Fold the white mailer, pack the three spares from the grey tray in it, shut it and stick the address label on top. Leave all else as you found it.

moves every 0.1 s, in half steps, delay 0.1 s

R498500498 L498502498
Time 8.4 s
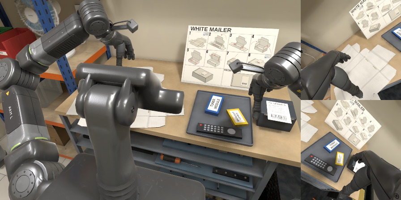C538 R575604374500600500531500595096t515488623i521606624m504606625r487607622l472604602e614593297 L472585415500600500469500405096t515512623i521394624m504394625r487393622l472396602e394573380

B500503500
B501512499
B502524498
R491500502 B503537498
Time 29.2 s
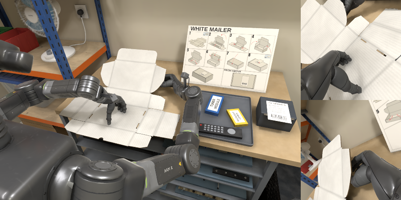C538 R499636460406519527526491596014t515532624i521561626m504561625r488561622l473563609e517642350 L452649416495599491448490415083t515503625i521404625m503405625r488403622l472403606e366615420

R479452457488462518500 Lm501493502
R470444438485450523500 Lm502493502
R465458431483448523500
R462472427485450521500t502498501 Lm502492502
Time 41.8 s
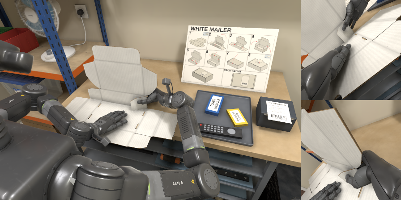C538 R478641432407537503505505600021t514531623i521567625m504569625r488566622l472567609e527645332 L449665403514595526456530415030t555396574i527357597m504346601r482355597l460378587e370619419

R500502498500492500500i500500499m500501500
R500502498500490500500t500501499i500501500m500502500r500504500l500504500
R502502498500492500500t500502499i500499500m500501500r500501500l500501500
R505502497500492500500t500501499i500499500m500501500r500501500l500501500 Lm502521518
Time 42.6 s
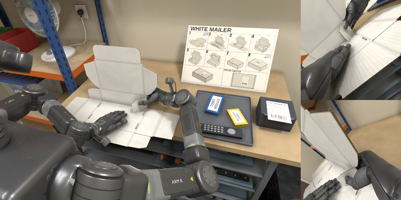C538 R480641431407537495497505600036t514524624i521575625m504575625r488575622l472577610e527645334 L449665403514595526456530415029t555396574i527357597m504346601r483355598l460378587e370619419

R525500487500506500500i500504500m500502500r500502500l500501500 Lr501504504
R548496475500518500500t500489501i500508500m500506500r500506500l500506500 Li500502503
R568492461500530500500t500497501i500504500m500503500r500504500l501503499
R583484446500532500500
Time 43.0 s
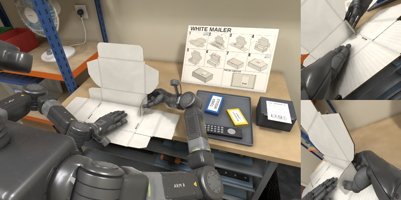C538 R487640428407537502504505600055t515511624i521584625m504580625r487579622l472582610e529644329 L449665403514595526456530415030t555396574i527356597m504346601r482355597l460378587e370619419

R579482443500528500500t500502500i500498500 Li500502502
R551486462500518500500i500497500 Li500501502
Rt500501500i500496500 Lm503523519
Li500502502
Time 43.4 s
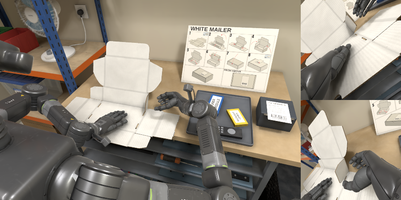C538 R500637419409537518521505598053t515513624i521582625m504581625r487581622l473583609e536642312 L449665403514595526456530415030t555396574i527356597m504346601r482355597l460378587e370619419

Li500503503
hold
Lm502523520
R500502500 L495522495
L495508495
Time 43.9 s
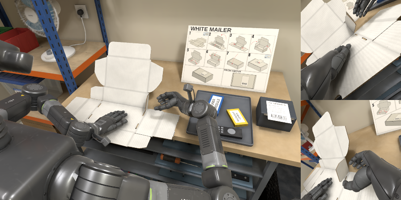C538 R500637419409537518521505598052t515513624i521580625m504581625r487581622l473583609e536642312 L449665403514595526456530415030t555396574i527357597m504346601r482355597l460378587e370619419

L495490495
L495466495m502523519e496468507
L495452495i500499499m502522517r500499500e498462508
L495464497i500498498m501518512r499497497e499470506
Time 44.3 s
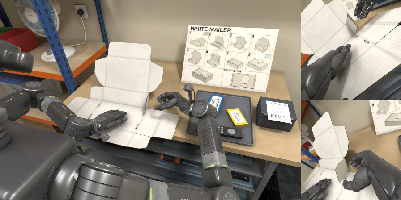C538 R500637420409537518521505598052t515513624i521580625m504581625r487581622l473583609e536642312 L449660403512596523455526415022t555396574i527359599m506359614r483359601l460378587e370617419

L497486497i500498498r499497497
Lm499490493r500500499
Lm499488492r500501500l500499498
Lm498486490r500500499l500498497
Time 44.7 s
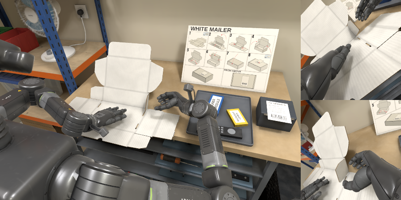C538 R500637419409537518521505598052t515513624i521580625m504581625r487581622l473583609e536642312 L449657403511597521454523414020t555396574i527356597m506365618r483357601l460378587e370613420

R498496498 L498494500m499490492r499497496e493514494
R497482497e493486503 L498480500m499491491r499495494e486536481
R497462497e487474505 L498464498m500493492e480544467
R497448497e482466506 L497452497m500495494e482536459
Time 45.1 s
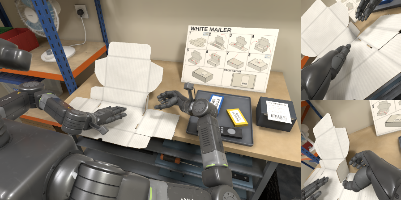C538 R500634419409537517521505598052t515513624i521580625m504581625r487581622l473583609e535640312 L449654403510597520454523414027t555396574i527356597m504351606r482358601l460378587e368616419

R498442498500500498500e484460509 L496444499502500498500e487526456
R498450500e486460507 L498450500r500501500e490512461
R498458502e487460505 L498458500e491502463
R498460502e487460503 L498462500500500500500r500497496e493496464
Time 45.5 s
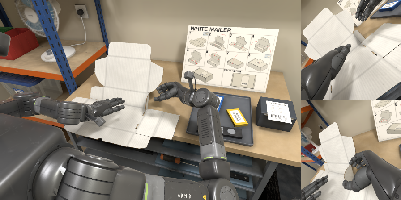C538 R500623419409538518521505598052t515513624i521580625m504581625r487581622l473583609e532633313 L449643403511597521454524414029t555396574i527356597m504347602r483360603l460378587e366622411

R496458499e487460505 L498458500e496498462
R498462498e487462503 L498460500e498502461
R498464500e485464505 L498464500e499508455
R498472500e483466505 L498474500e499512449
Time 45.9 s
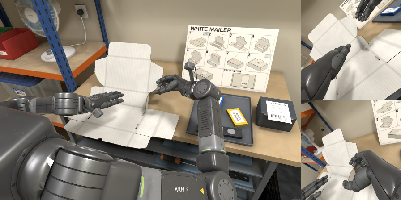C538 R500615419409538518521505598052t515513624i521580625m504581625r487581622l473583609e530625314 L449634403511597521454523414029t555396574i527356597m504347602r483359602l460378587e364621403

R498486502500500500500e485480505 L498486500498500500500e501524447
Re491494502 Le504524464
L496504499500500500500
L498500500
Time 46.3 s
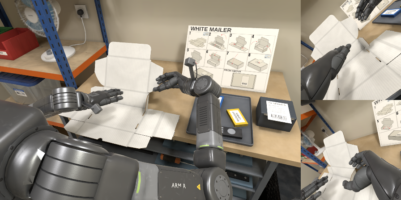C538 R500612419409537518521505598052t515513624i521580625m504581625r487581622l473583609e527621315 L449632403511598519454522414029t555396574i527356597m504347602r483358602l460378587e364625394

hold
hold
Lt502501501i500501501r500499498l500498498
Lt516515509i499507508m500504505
Lt522542526i497519517m500517514r501504503l501500500
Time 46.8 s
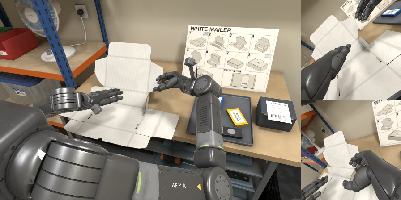C538 R500612419409537518521505598052t515513624i521580625m504581625r487581622l473583609e527621315 L449632403511597520454523414029t556396574i527357597m504347602r483359602l460378586e364626394

Lt506570541i495528521m499527518r503517512l504506507
Lt466587540i496527517m500538516r504526515l508512512
Lt445575524i498517510m500527510r503523512l509514512
Lt455545507i499510505m500517504r501513505l506509508
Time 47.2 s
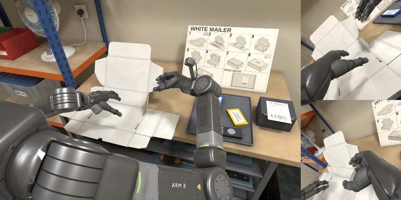C538 R500612419409537518521505598052t515513624i521580625m504581625r487581622l473583609e527621315 L449632403511597520454523414070t565465618i522384620m504377621r486377616l465383592e364626394

Lt478522497r501508502
Lt489508498l502504503
L497502503500506500500t493500500i500503501r500505500l502505503
L495502513499520504500m500503500
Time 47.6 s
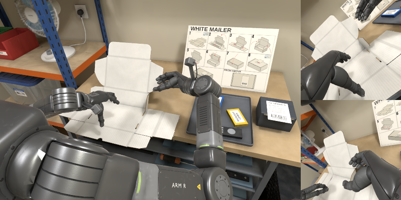C538 R500612419409537518521505598052t515513624i521580625m504581625r487581622l473583609e527621315 L449632403511597520454523414096t520512623i521394624m504393625r488393621l471395602e364626394

L493502523497534505500t498495501i500505501m500505500r500504500l500502501
L494502529496542507500m500505500r500504500l500501501
L494502529497544505500t500495500i500505500m500505500r500506500
L494502529497542505500m500505500
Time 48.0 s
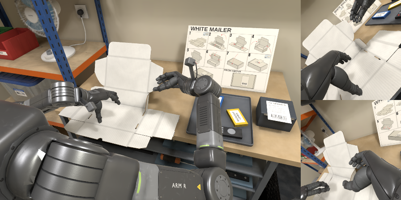C538 R500612419409537518521505598052t515513624i521580625m504581625r487581622l473583609e527621315 L448632406510598516437519424093t515507624i521400625m504398625r487398621l472398603e357623396

L494502527497542505500t500493501i500504501m500502500r500505500l500504502
L494502527496542507500t500499500i500501500m500501500r500502500l500501500
L494500527497544505500t500496500i500504500m500505500r500506500l500504502
L494502527497542505500l500506503
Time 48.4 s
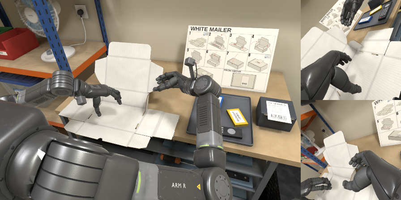C538 R500612420409537518521505598052t515513624i521580625m504581625r487581622l473583609e527621315 L448632412510599511417514446083t515501625i521404626m504402625r487404621l472401605e349617400

L494502527497542505500t500497500i500504500m500505500r500506500l500505502
L496502528496542507500t500496500i500504500m500505500r500505500
L496502528496542507500i500504500m500505500r500506500l500505502
L496506528497542505500t500496500i500504500m500505500l500505501
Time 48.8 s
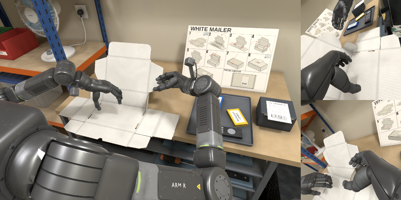C538 R500612420409537518521505598052t515513624i521580625m504581625r487581622l473583609e527621315 L447632417507600506404509472074t515498625i521409626m504408625r487411621l473408608e345611403

L494508527497542505500t500493500i500504500m500505500r500505500l500504500
L495510525497544505500t500496500i500504500m500505500r500504500l500503500
L497518526498544508500t500494500i500507500m500505500r500505500l500504500
L497538526498542508500t500497500i500504500m500505500r500505500l500505500
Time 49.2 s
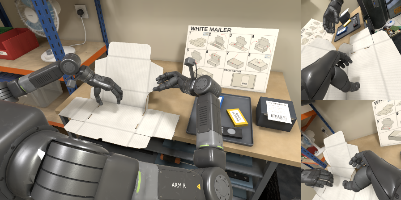C538 R500612420409537518521505598052t515513624i521580625m504581625r487581622l473583609e527621315 L446633423504600502400504501062t515491625i521414626m504415625r487417621l473414609e347606406

L498558520499536506500t500497500i500504500m500505500
L498574512t500496500i500504500m500504500l500502500
L498574502
L496558499500500500500t500495500i500503500m500502500
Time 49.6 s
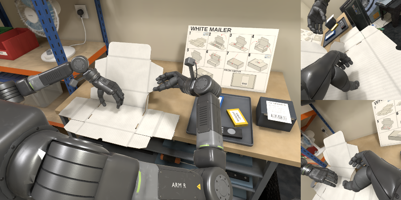C538 R500612420409537518521505598052t515513624i521580625m504581625r487581622l473583609e527621315 L446643427500600500403500524052t515487625i521420626m504421625r488422621l473419609e353607406

L498540498t499500500i500501500m500501500
L498534500t499500500
L498538498e499506496
Lt499498500
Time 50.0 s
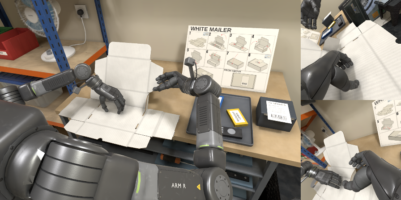C538 R500612419409538518521505598052t515513624i521580625m504581625r487581622l473583609e527621315 L446650427501600500403501524048t516486624i521424626m504423625r488422621l473420609e353610404

L494538501t499497500i500498500m500499500
R499504504 Lt499496500i500497500
Lt499495500i500496500
R498504502t500501500i500499500m500499500r500499500l500499500 Lt498495500
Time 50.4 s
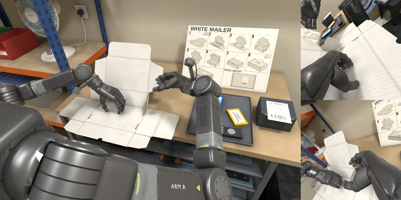C538 R500612419409537518521505598052t515513624i521580625m504581625r487581622l473583609e527621315 L446650427500600501403500524048t516487624i521424625m504423625r488422621l473420609e354609405

R484516490499504484500t500504500i500498500 Lt498494500
R460534475498510463500t500501500i500499500l500498500 Lt499495500i500499500
R444546464499514449500t500502500i500499500m500499500r500498500 Lt499492499i500502500m500501500
R439548460499514445500t500506499i500497500m500497500r500497500l500498500 Lt500489499i500504500m500502500
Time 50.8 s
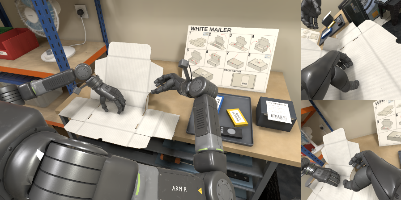C538 R497615416414548520524503597049t515516624i521579625m504580625r488580622l473582609e528621310 L446651427500600501403500524049t516486624i521424625m504422625r488422621l473420609e354609405

R439548460501514445500t499500500i500500501m501500500 Lt500488499
R438548462501514445500t500504500i500498500m500498500r500498500l500498500
R438550462499514445500t500499500i500499500
R438550464501516445500t500503500i500498500m500499500r500498500l500498500
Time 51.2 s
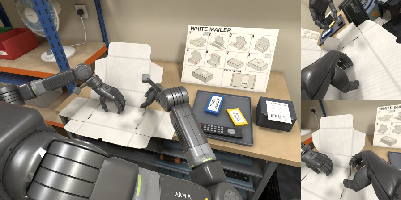C538 R485625408440575528533491594045t515518624i521578626m504578625r488577622l473579609e530621302 L446651427500600501403500524048t516487624i521424625m504424625r488422621l473420609e354610405

R435548462505516446500t500499500m500499500r500499500 Lt500490500i500503500
R427546458510516445500t500502500i500499500 Lt499491500
R425540460515516448500t500499500m500498500 Lt499492500i500502500
R421536459521516451500 Lt499493500
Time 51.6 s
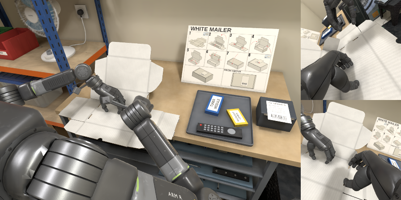C538 R473635400475590535537475590042t515519624i521576625m504577625r488576622l473578609e521630303 L446651427500600501403500524048t516486624i521424625m504424625r488422621l473420609e354609405

R419534456524516454500
R417534456526516454500 Lt499494500m500499500
R426540454531512458500e429540458
R439550450538504463500e463518441 Li500501500
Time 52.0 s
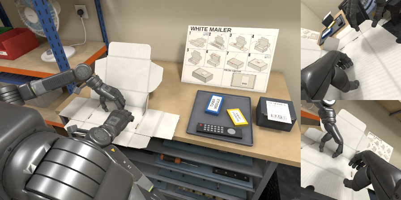C538 R459641391509586551534450579041t515519624i521575625m504575625r488576622l473578609e502643300 L446651427500600501403500524048t516486624i521424625m504424625r488422621l473420609e354609405

R472558468536498473500e503498447 Lt499493500i500502500
R510560500524496485500 Lt499492500m500501500
R530546523512496492500 Li500503500
hold
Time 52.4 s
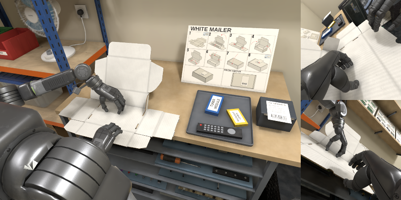C538 R452649384524569568524428565043t515517624i521575625m504575625r488576622l473578609e500644291 L446651427500600501403500524048t516486624i521423625m504424625r488422621l473420609e354609405

hold
R503504505
Lt499493500
R503498505 Li500502500m500499500
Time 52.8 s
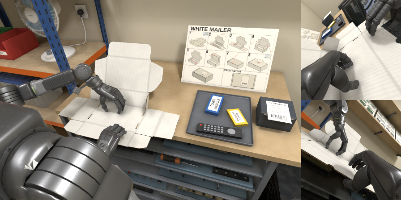C538 R454652387524567570522426564042t515518624i521575625m504575625r488576622l473578609e502643291 L446651427500600501403500524047t516486624i521423625m504424625r488422621l473420609e354609405

R505472507 Lt499494500
R508446512496498501500
R511434525489500504500e503500535
R514438538484500507500e497502554 Lt499493500
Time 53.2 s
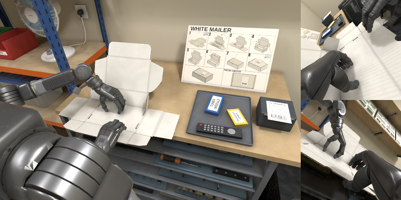C538 R455645388524569569522427565045t516515625i521575625m504575625r488576622l473578609e502643292 L446651427500600501403500524048t516486624i521423625m504424625r488422621l473420609e354609405

R517444553480500508500t499506500e493502570
R521456564476500509500t499509500e492498578
R525470573476500509500t499511499e493492582
R527486577476500509500t500513499e495488581
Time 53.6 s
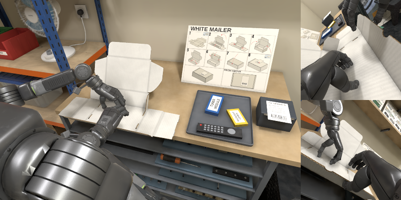C538 R458635397520579558526439575049t514511625i521575625m504575625r488576622l473578609e501643304 L446651427500600501403500524048t516486624i521423625m504424625r488422621l473420609e354609405

R527506577476500507500t500514499e498486569
R527520575476500507500t501513499e497484561
R525532565480500506500t501512499e499486545
R519534553484500507500e499490533
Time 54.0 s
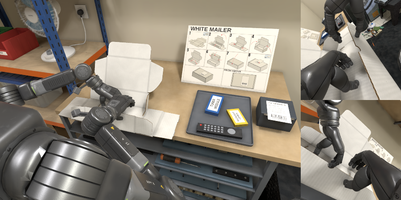C538 R462636410515589544528454584043t514517625i521575625m504575625r488576622l473578609e500641318 L446651427500600501403500524048t516486624i521423625m504424625r488422621l473420609e354609405

R513526533489500504500t501509499
hold
R506514509t502510499
hold
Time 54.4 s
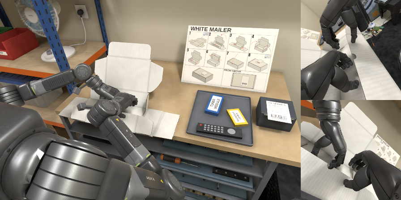C538 R464639414513592538529460587043t514517624i521575625m504575625r488576622l473578609e500639323 L446651427500600501403500524047t516486624i521423625m504424625r488422621l473420609e354610405

Rt502511498
Rt503511498
hold
R497500485511502496500
R485482448524502493500
R475478417530500492500t502509499
R473492404528500494500t501504500e506518413
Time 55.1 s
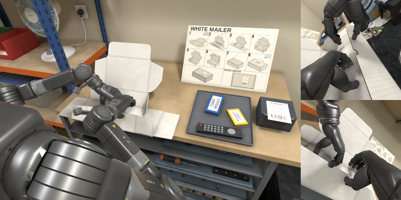C538 R462636408515587546528451583034t516526623i521575625m504575625r488576622l473578609e500641319 L446651427500600501403500524048t516486624i521423625m504424625r488422621l473420609e354609405

R494506423515500507500t501499500m500501500l500501500e521504423
R530512457496500530500t500497501i500499500m500499500r500499500l500499500e543486442
R557512481484500546500t498491501i500501500m500501500r500501500l500501500e561470456
R566510489479498551500t498494501i500499500m500499500r500499500l500499500
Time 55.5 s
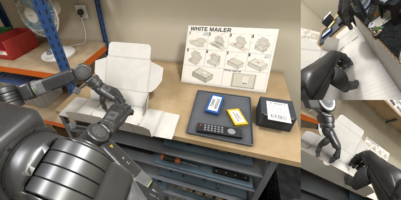C538 R463635395506585552534449579035t517525624i521575625m504575625r488576622l473577609e504642304 L446651427500600501403500524047t516486624i521423625m504424625r488422621l473420609e354609405

R564510489479498551500t499493500i500502500m500502500r500502500l500502500
R564510489477498552500t499498500i501500500m499500500r500499500l500500501
R562510489479496553500t500496500i500503500m500503500r500503500l500503500
R562508487483494552500t500499500i500501500m500501500r500501500l500501500
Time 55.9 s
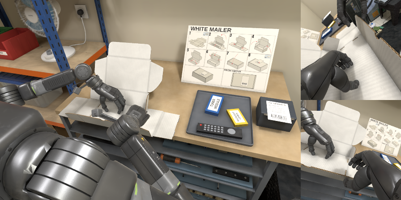C538 R474637392475589539546475585043t515518624i521576625m504576625r488576622l473579609e518633295 L446651427500600501403500524048t516486624i521423625m504424625r488422621l473420609e354609405

R563508483491490553500t500497500i500503500m500503500r500503500l500503500
R562504478499488553500t500499500i500501500m500501500r500501500l500500501
R556500479504488550500t500497500i500502500m500502500r500502500l500502500
R546500483505490544500r500502500e552388450
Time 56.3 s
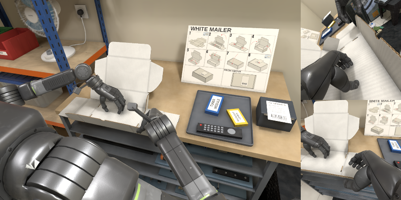C538 R485637387443576532544496589047t515516624i521578625m504579625r488579622l472581610e531617280 L446651427500600501403500524048t516486624i521423625m504424625r488422621l473420609e354609405

R540502486504490538500e549384473
R534504485505494534500t500499500i500501500m500501500l500501500e536400483 Lt500492500i500503501
R527506479504498529500e519430479
R516508475505500526500e498476471 Lm500501500
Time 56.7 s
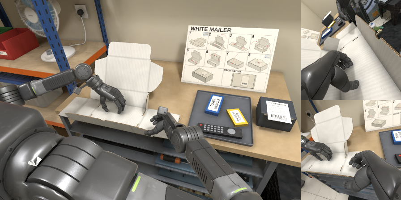C538 R492636383424558531539503592051t515514624i521580625m504580625r487580622l472583609e540596273 L446650427500600501403500524048t516487624i521424625m504424625r488422621l473420609e354609405

R508508471505500524500 Li500501500
R495514458506504522500 Lt499493500m500500501
R481518445506508520500 Lt499494500
R472520437506510518500 Lt499495500i500500501m500499500
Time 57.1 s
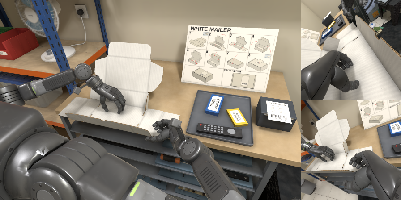C538 R493637376417544534541505591051t515514624i521580625m504580625r487580622l472583609e537595265 L446650427500600501403500524048t516487624i521424625m504424625r488422621l473420609e354610405

R458524458506508511500
R439530489503506507500 Lt499496500i500499500
R432530512500504502500
R455520511
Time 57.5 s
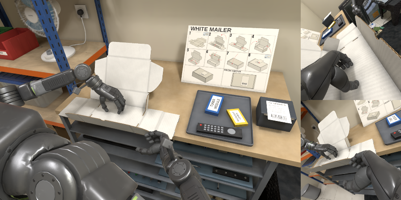C538 R483641369416537540545505589051t515514624i521580625m504580625r487580622l472583609e529602254 L446650427501600501403501524048t515486624i521424625m504423625r488422621l473420609e354610405

R485510505 Lt500494500i500501500
Lt500492500i500502500m500501500
Lt500490499i500502500
hold
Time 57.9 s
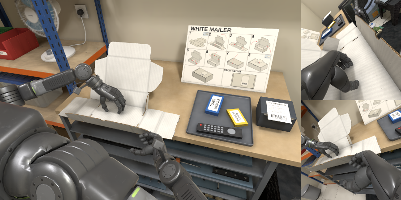C538 R479642369417537541546506589051t515514624i521580625m504580625r487580622l472583609e533599260 L446651427500600501403500524048t516486624i521424625m504424625r488422621l473420609e354610405

hold
Lt500491500
R500504508
Lt500492500
R500504508
hold
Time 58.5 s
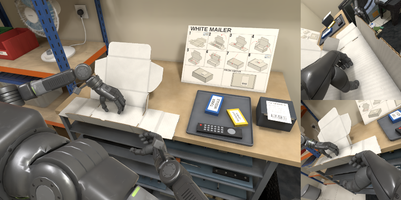C538 R480642370417537541546506589051t515514624i521580625m504580625r487580622l472583609e534599261 L446651427500600501403500524048t516486624i521424625m504424625r488422621l473420609e354610405

Lt499493500
hold
R502504509
R511504533500498500500
R520504559500494500500
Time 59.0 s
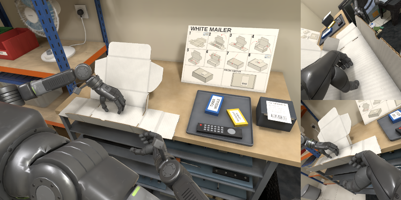C538 R480642370417537541546506589051t515514624i521580625m504580625r487580622l472583609e534599261 L446651427500600501403500524048t516487624i521424625m504424625r488422621l473420609e354610405

R523502574500490500500
R521504576500490500500e506534560
R515504575500490500500e505532562
R503504572498490500500e503532564
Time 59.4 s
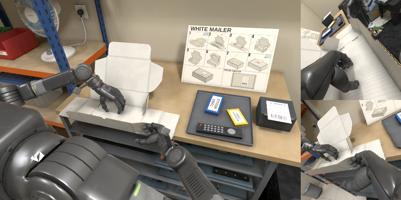C538 R483642382414537536541506591051t515514624i521579625m504580625r487580622l472583609e535606271 L446651427500600501403500524048t516487624i521424625m504424625r488422621l473420609e354610405

R482504566i500503500
R463504558t500502500i500501500r500499500l500499500
R453504539500504498500t500501500m500499500
R450504524500506498500l500499500e493518525
